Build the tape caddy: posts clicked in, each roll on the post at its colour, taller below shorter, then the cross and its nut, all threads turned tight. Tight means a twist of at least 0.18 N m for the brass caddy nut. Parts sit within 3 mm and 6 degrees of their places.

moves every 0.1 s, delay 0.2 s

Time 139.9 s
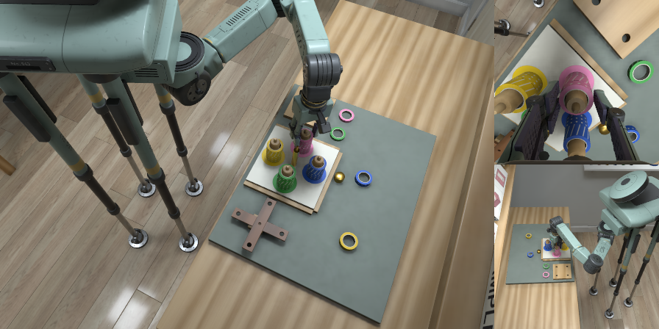C561 R538712392500600500595500531058e523670480

hold
R500498500
R500488500
R500476500
R501466499
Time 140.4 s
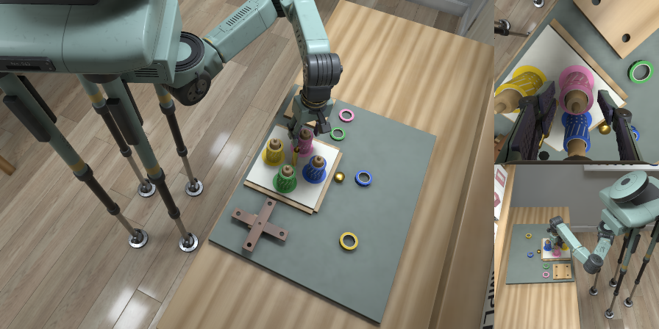C561 R538712392500600500595500531059e523669479

R505464497501501500500e502485489
R515474491501503500500
R526490485500504500500
R537501479500506500500
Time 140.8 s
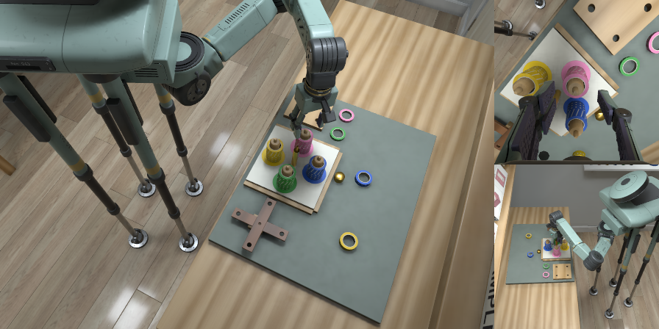C561 R539698391500600500595500530059e524663475

R542506476500508500500
R541512477500508500500
R538519479500507499500
R536528480500506499500
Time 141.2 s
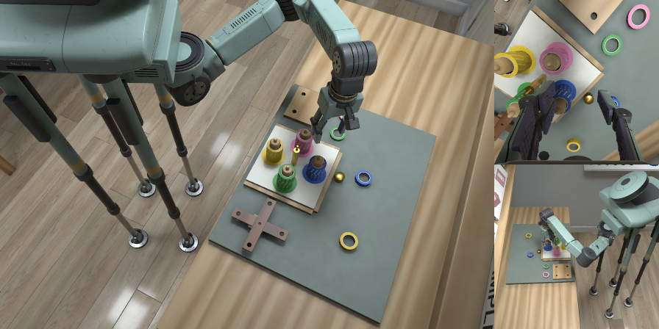C561 R554698382499600500598501521059e532665463

R535534480499506499500e510506481
R533537481499506499500e509505482
R531536482500506498500
R526533485500505499500
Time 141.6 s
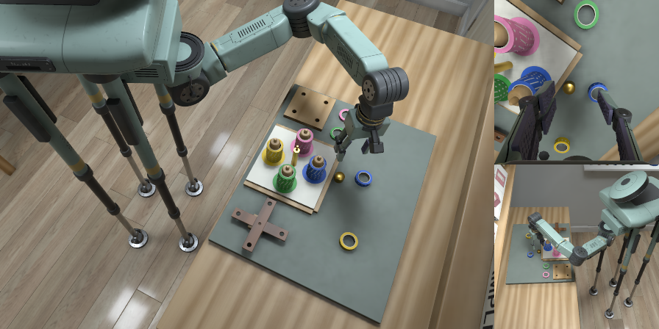C561 R571712373499600500599501511059e537668454

R517526491500503499500
R509516496
hold
hold
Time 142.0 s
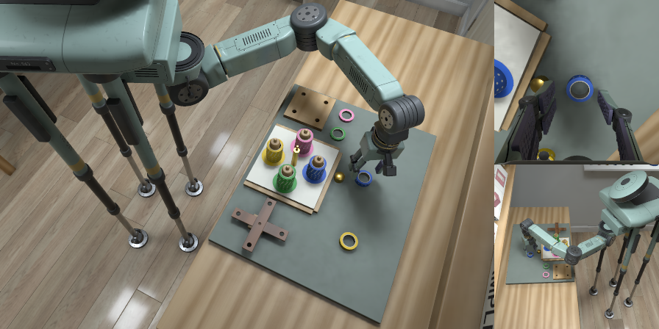C561 R579722369500600501600500506059e540674449

hold
R500508500
R500517500
R500518500
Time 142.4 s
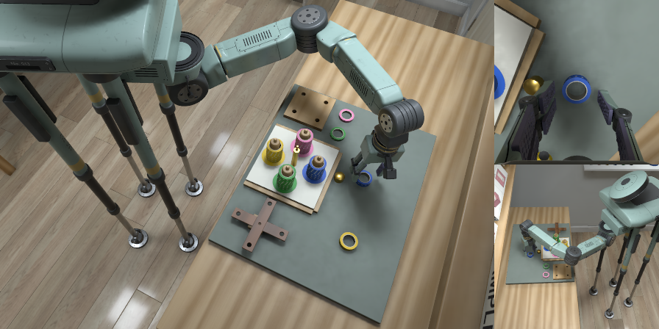C561 R579724368500600500600500506059e540674449

R500513500
R500506500
hold
hold
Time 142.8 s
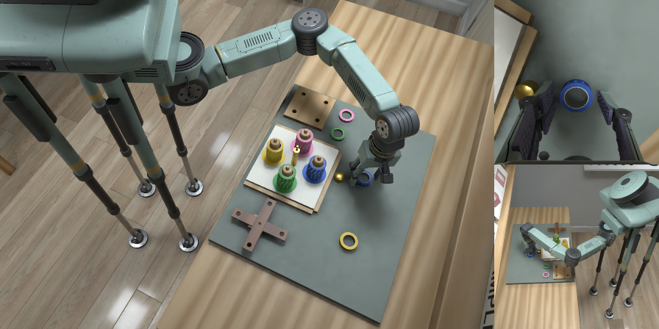C561 R579729369500600500600500506059e541677450

hold
R500500500499500500481
hold
hold
hold
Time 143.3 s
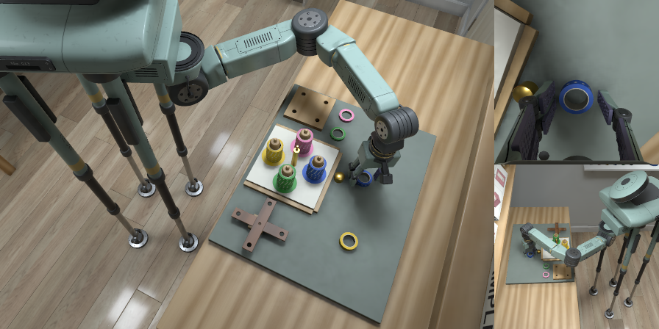C561 R579729369500600500600500506056e541677450

hold
hold
R499494500
R499483500
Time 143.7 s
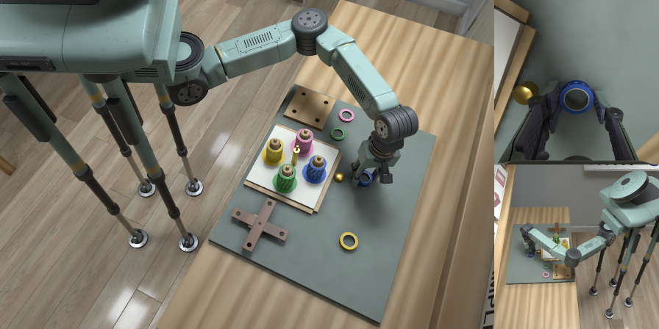C561 R579729369500600500600500506044e541677450

R494472500500502500500
R485465501501505500500
R476462502501507500500
R470463503500509500500
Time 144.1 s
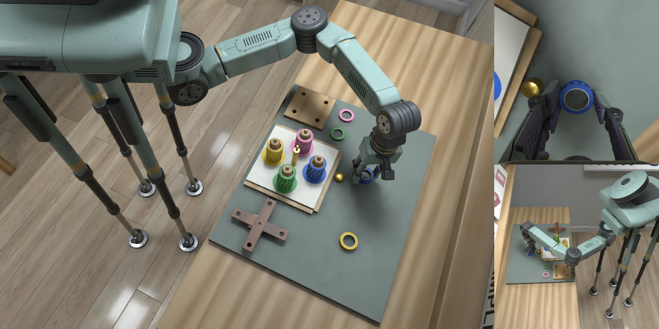C561 R576719369500600500600500503044e539672450

R467464503500510501500
R466464503500510501500
R465468502500510501500
R465477503500510501500
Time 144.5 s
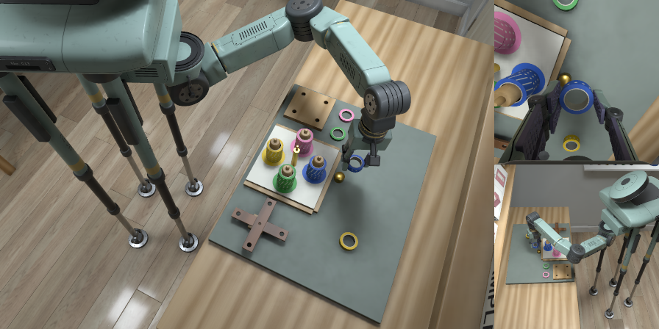C561 R565706370501600500600499491044e536664454

R466489503501510501500
R467501502500509501500
R473510501500508501500
R486517501
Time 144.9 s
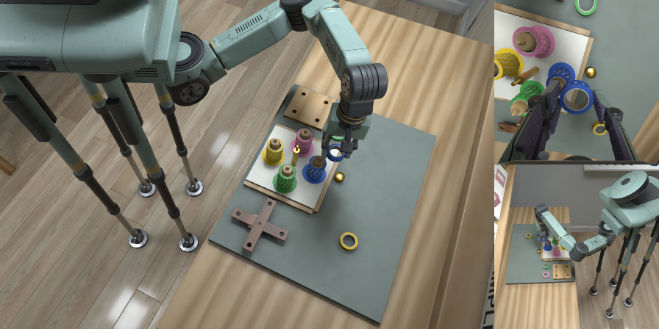C561 R550698371501600500597500476044e533661457

R496517501
R500509500
R500502500
hold
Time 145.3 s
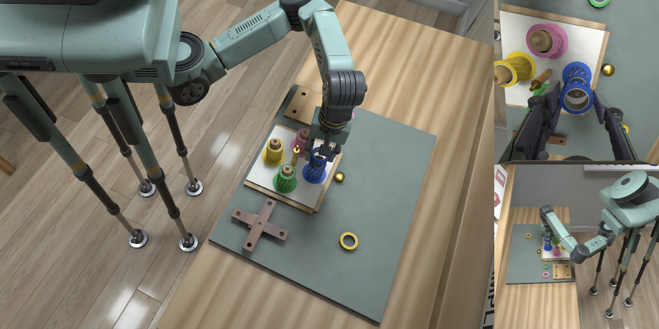C561 R545704371500600500596500471044e534664458

R500500500
R500503500
R501507500
R501512501
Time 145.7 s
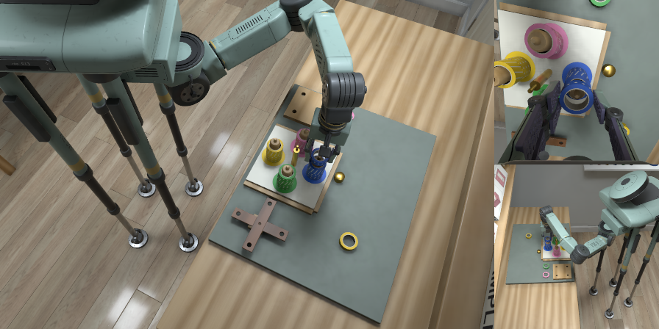C561 R544704371500600500596500471044e534664458

R500515501
R500513500
hold
hold
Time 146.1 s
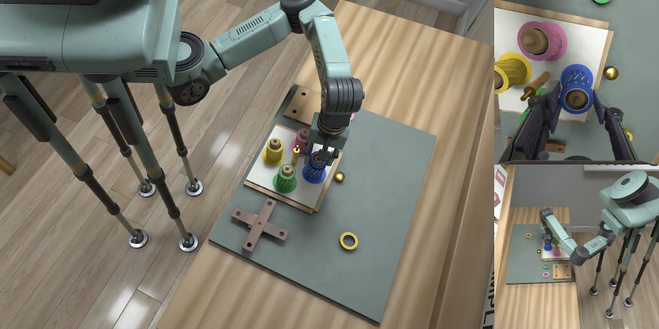C561 R545709371500600500596500471044e534667459

R500500500
hold
R500500500500500500514
hold
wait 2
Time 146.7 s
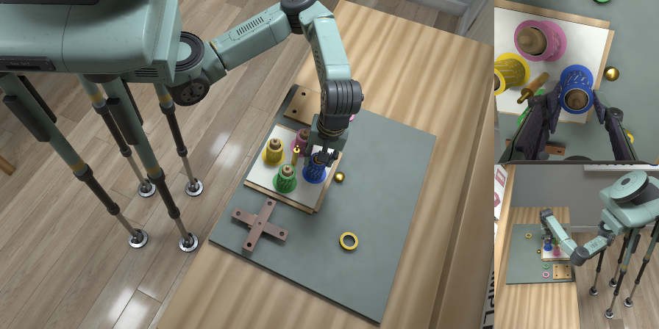C561 R545710371500600500596500471048e534667459

hold
hold
R500493500
R500480500
